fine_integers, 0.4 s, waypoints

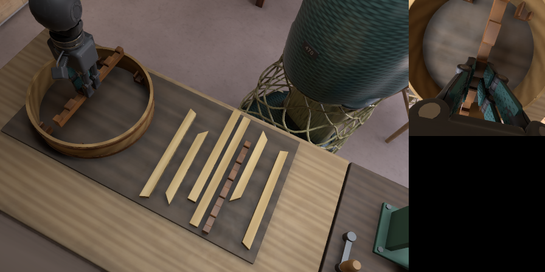R 793 -184 122, -1 1 -100, 50 -86 -1, 16. Camera 860 334 768, -33 -34 -88, -83 54 10
79299,-18384,12226,-30224,-8182,90,1561

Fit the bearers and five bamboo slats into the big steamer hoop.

82583,-22665,11887,-30283,-8289,16,0
